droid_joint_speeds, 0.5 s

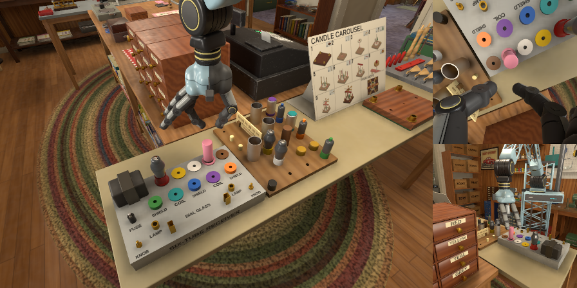R joints 20 37 7 99 -5 43 -46, 725 -173 162, 2 1 -100, 82 58 2, 26, tips 0 -26 176, 30 124 157, 0 24 179, -30 124 157. Torso joints 506. Camera 398 239 560, 44 -59 -68, -82 -58 -3

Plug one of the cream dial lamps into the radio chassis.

[0.20, 0.23, -0.04, -0.12, -0.03, -0.11, -0.20, 0.83, 0.000, 0.000, 0.000, 0.000, 0.000, 0.000, 0.000, 0.000, 0.000, 0.000, 0.000, 0.000, 0.000]
